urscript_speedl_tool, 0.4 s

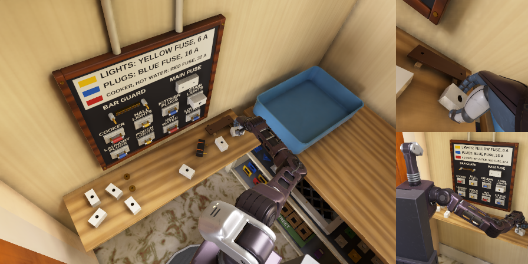R 293 1074 736, 0 100 0, -25 0 97, 42, tips 13 11 104, 20 65 105, 6 66 105, -8 33 55, -18 33 50. Base. Camera 1906, 7 83 55, 100 -8 0

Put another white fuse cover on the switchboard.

speedl(in_tool([0.000, 0.001, 0.006, 0.00, 0.00, 0.00]), a=5)
rq_move(164)
set_thumb([0.000, 0.012, 0.000])
set_index([0.000, -0.015, 0.000])
set_middle([0.000, -0.015, 0.000])
set_ring([0.000, 0.000, 0.000])
set_little([0.000, 0.000, 0.000])
set_base([0.000, 0.000, 0.000])
